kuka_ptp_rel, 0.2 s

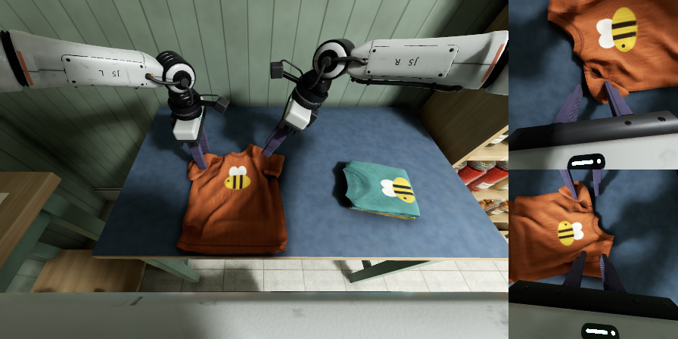R joints 98 29 -109 87 -67 57 -23, 512 -42 71, 1 40 -92, 95 -28 -11, 32. L joints 101 27 -119 85 -77 67 -37, 516 151 23, 0 0 -100, -100 0 0, 50. Torso joints 322. Base. Head 0 54. Camera 143 0 480, 58 0 -81, 0 -100 0

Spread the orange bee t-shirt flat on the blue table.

L: PTP_REL {A1 -0.36, A2 -0.08, A3 -0.10, A4 -0.16, A5 -0.22, A6 -0.29, A7 0.00}
